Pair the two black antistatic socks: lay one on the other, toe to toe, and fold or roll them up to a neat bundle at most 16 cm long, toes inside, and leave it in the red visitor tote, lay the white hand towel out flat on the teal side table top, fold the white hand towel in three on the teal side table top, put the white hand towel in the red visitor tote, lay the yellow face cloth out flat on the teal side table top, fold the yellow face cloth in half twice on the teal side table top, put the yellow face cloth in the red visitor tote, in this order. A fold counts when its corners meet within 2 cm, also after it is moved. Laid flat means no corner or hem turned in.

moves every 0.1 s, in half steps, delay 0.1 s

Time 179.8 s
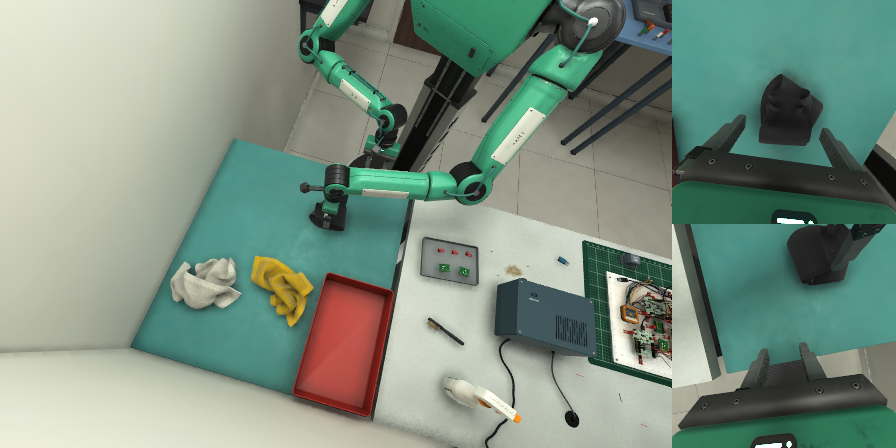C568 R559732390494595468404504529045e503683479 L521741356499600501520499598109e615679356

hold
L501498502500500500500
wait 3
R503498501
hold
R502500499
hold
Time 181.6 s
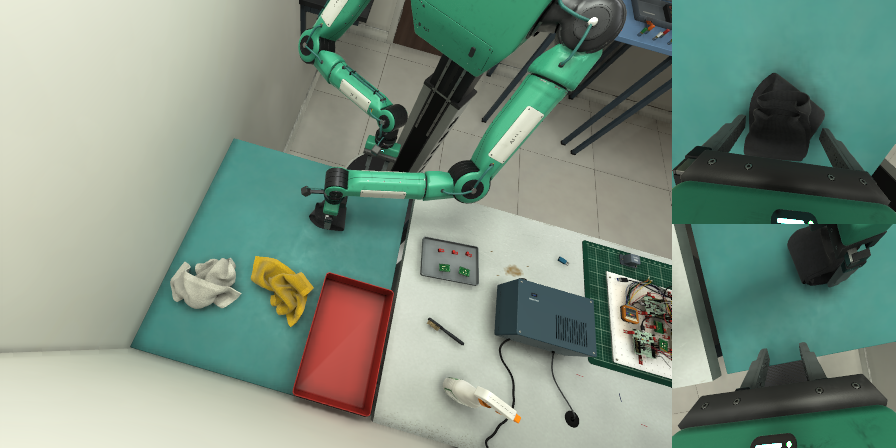C568 R559732390494595468404504529045e503683479 L521753360499600500517500598109e614680358

L504516502
hold
L501500502
hold
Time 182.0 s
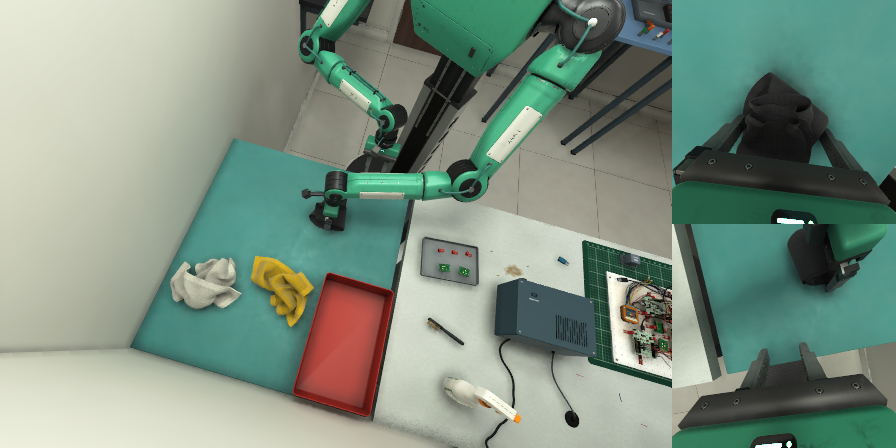C568 R559732390494595468404504529045e503683479 L522756360499600500517500598109e614680358

hold
L503500501500498500468
L503500501500498500460
L506498501500500500460
L506498501502500499490
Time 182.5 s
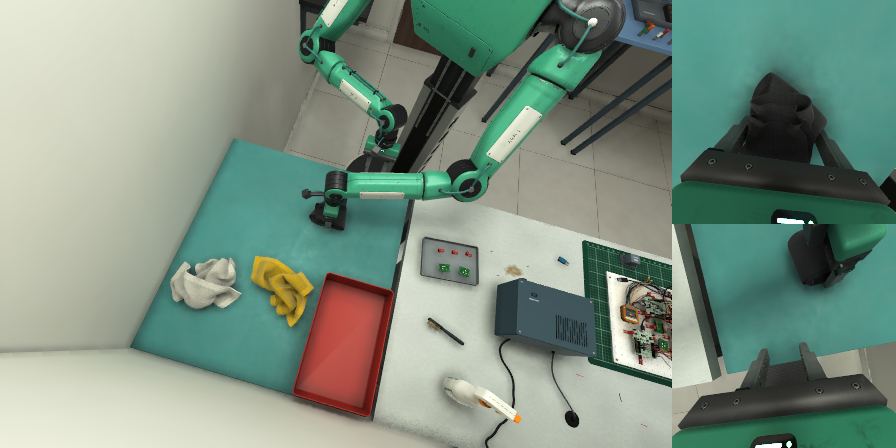C568 R559732390494595468404504529045e503683479 L522756360499600499516501599069e614680358

L506500501502500499490
L504500500500500500490
L504500500500500500490
L504500500500500500490
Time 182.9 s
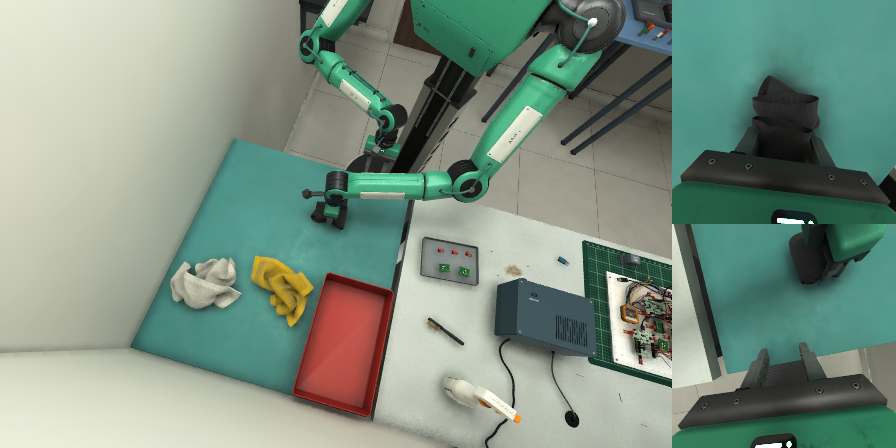C568 R559732390494595468404504529045e503683479 L522756360499600499517501599060e614680358

L506500501500500500490
L506500501500500500490
L504500502500500500490
L503500501500500500490
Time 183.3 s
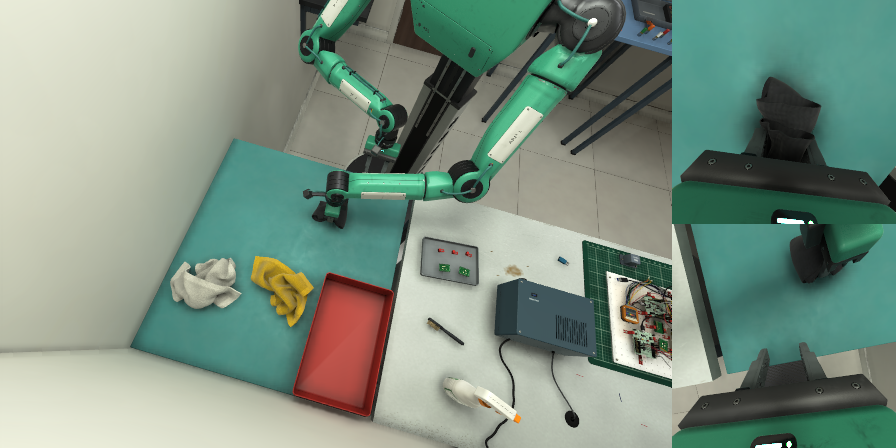C568 R559732390494595468404504529045e503683479 L523756360499600499517501599041e615681358

L503500501502500499490
L501500502502500499490
L501500502500500500490
L501500502501500502490
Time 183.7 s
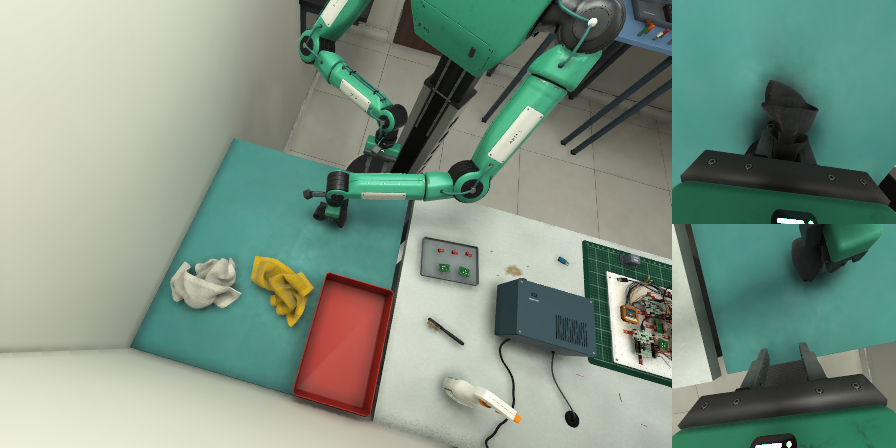C568 R559732390494595468404504529045e503683479 L523756360499600500517500599023e615680358

L501488502501500502490
L498470501500500500491
L496440498500500500491
L495414492500500500492
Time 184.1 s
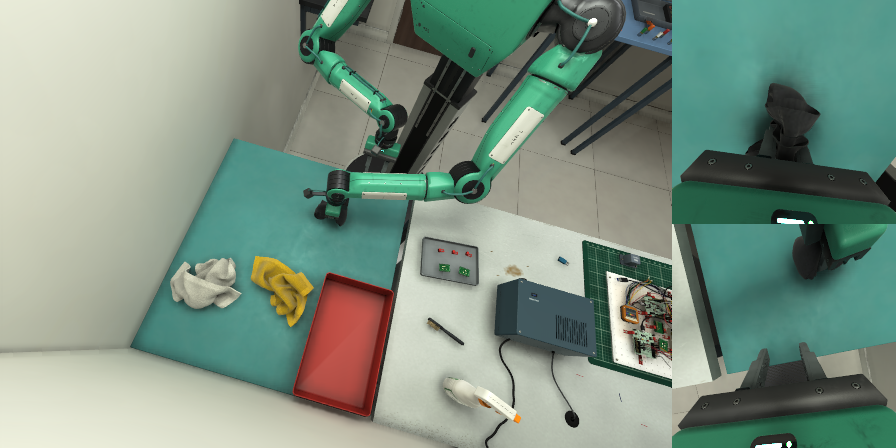C568 R559732390494595468404504529045e503683479 L523752360499600500517500599016e616679356

L502402473500502500492e505478466
L510402451e511474460
L517410433
L519416420
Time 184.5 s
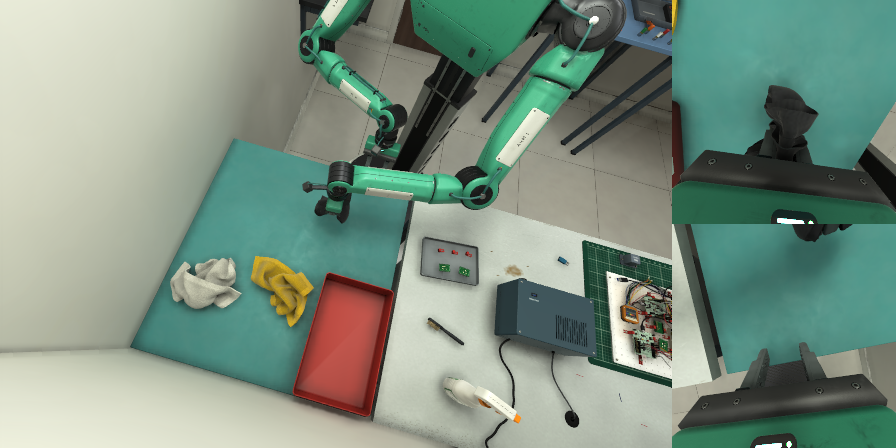C568 R559732390494595468404504529045e503683479 L523734354499600500517500598016e617676350

L522434411
L524452403498502501500
L527474396
L527490389498504501500e515474472
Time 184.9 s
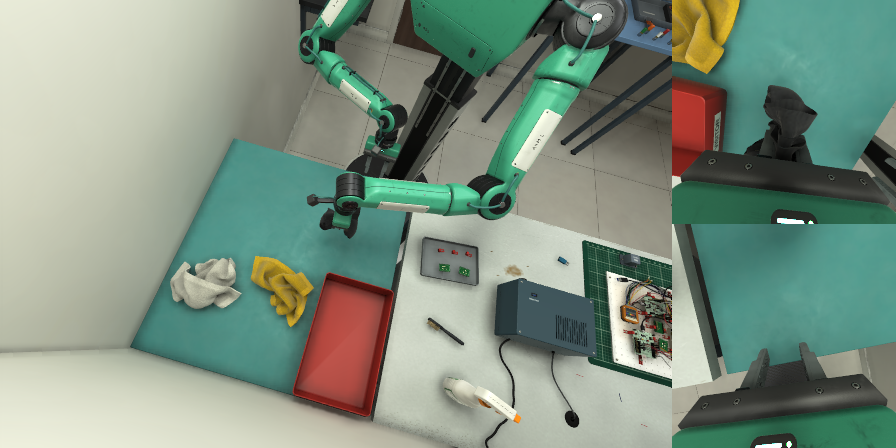C568 R559732390494595468404504529045e503683479 L527720335499600500518501598016e622668339

L528500386
L530502385498504501500
L528500386498504501500
L530502385498504501500
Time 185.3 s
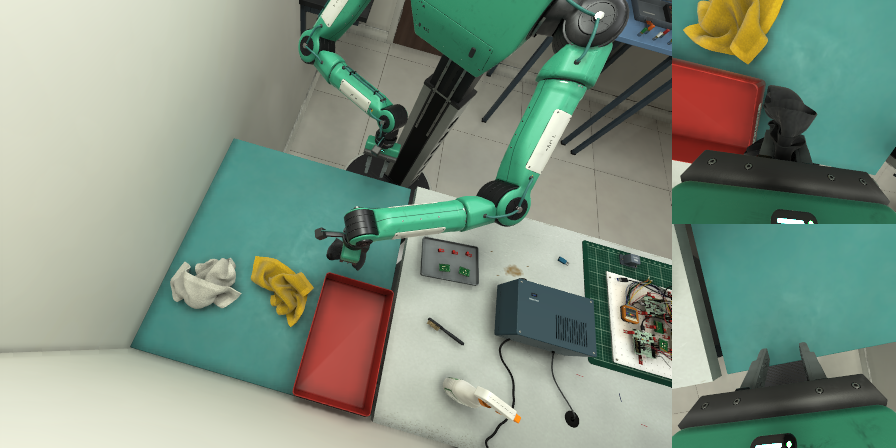C568 R560732390494595468404504529045e503683479 L534719307498600500521501598016e625660331

L525516397497504502500
L522538411494504506500
L519564432493504507500
R502498503 L513584449492502510500
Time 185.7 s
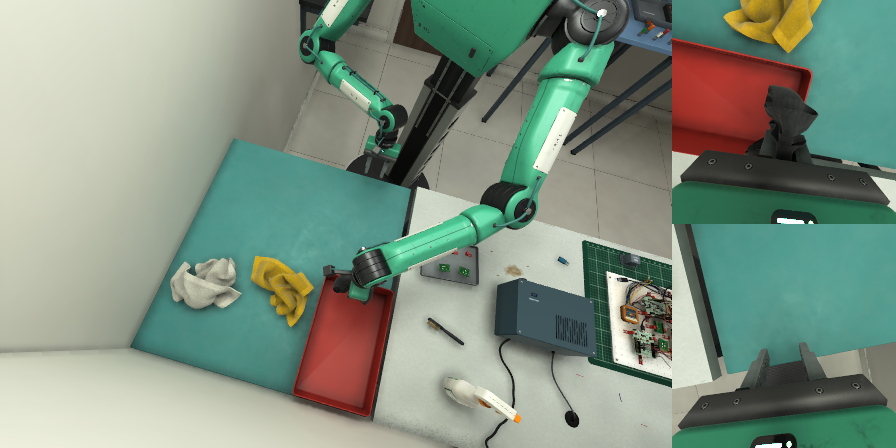C568 R560732390494595468404504529045e503683479 L538724287496600498523502597016e624657329

L507588470492502510500
L506578482493502507500
L501566494
L501552502
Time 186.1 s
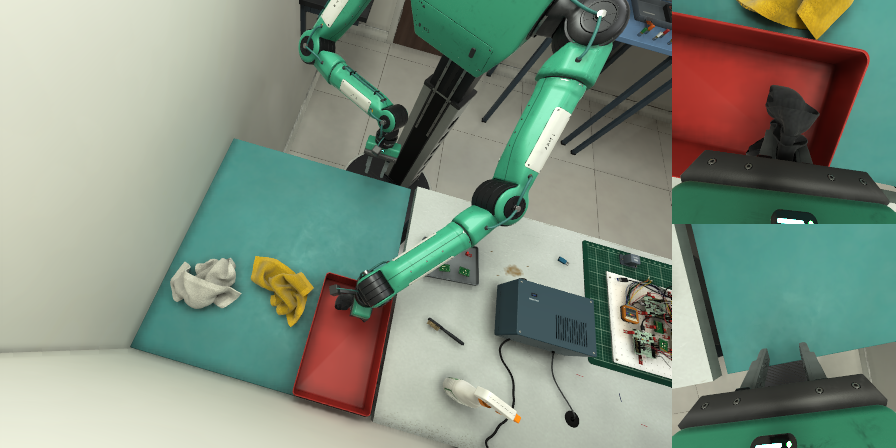C568 R560732390494595468404504529045e503683479 L540744277490599494524508597016e617659334

L499538506
L500524504
L502510503
hold
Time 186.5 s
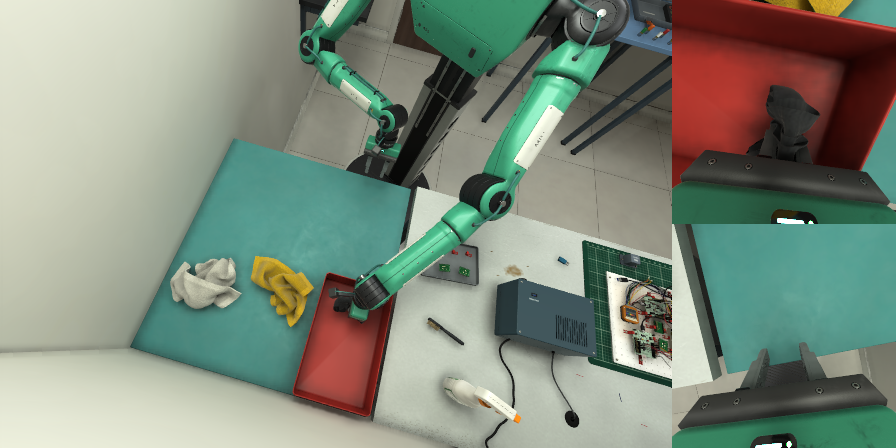C568 R560732390494595468404504529045e503683479 L540751278490599494524509597016e613660336

hold
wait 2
L500496504
hold
L500496504
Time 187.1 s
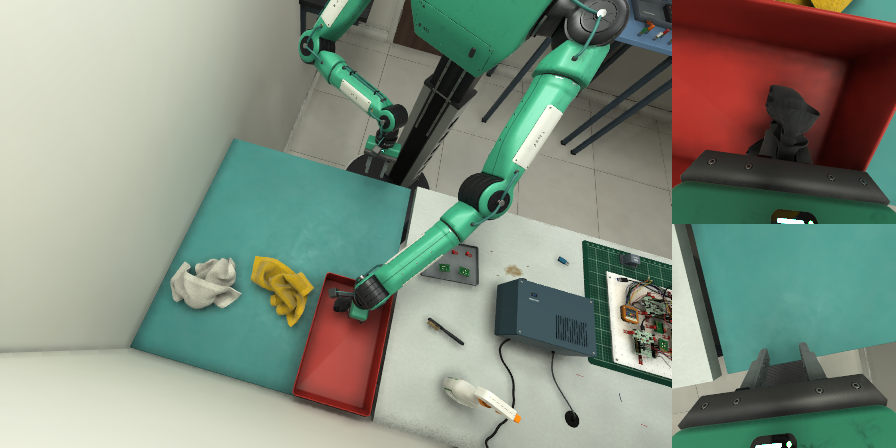C568 R560732390494595468404504529045e503683479 L540752278490599494524509597016e612660336

L500496504
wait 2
L502494503500500500540
L502490503500500500540
L502488503500500500540
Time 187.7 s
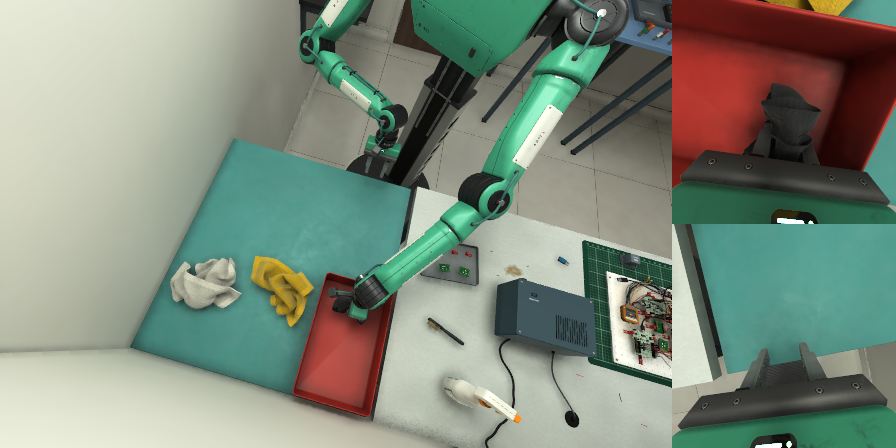C568 R560732390494595468404504529045e503683479 L540751278490599494524509597050e613660336

L502490503500500500540
L502494503498500501540
L502496503
L502496503500500500500
